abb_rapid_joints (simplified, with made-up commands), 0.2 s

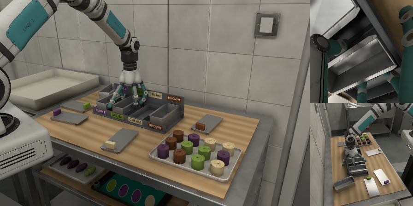R joints -17 47 82 -1 54 96, 643 181 57, -5 -4 -100, 20 -98 3, 63, tips 0 -40 147, 90 -29 145, 23 32 146, -21 32 146, -105 -33 136. Torso joints 713. Base. Camera -31 -641 492, 65 65 -39, 70 -71 -2
MoveAbsJ [-17.0,47.0,82.0,-1.0,54.1,96.0], v10, fine, tool0;
g_MoveTo 63.0;
Set_thumb [0.0,-40.5,146.6];
Set_index [89.5,-29.1,145.2];
Set_middle [23.2,31.6,146.4];
Set_ring [-21.3,32.4,146.5];
Set_little [-104.9,-33.3,136.0];
Set_torso [713.3];
Set_base [0.0,0.0,0.0];

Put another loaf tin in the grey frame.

MoveAbsJ [-17.0,47.1,81.8,-1.0,54.3,96.0], v10, fine, tool0;
g_MoveTo 65.2;
Set_thumb [0.0,-41.5,146.1];
Set_index [89.2,-28.9,145.4];
Set_middle [24.7,33.1,146.4];
Set_ring [-22.8,33.8,146.5];
Set_little [-104.5,-33.2,135.4];
Set_base [0.0,0.1,0.0];
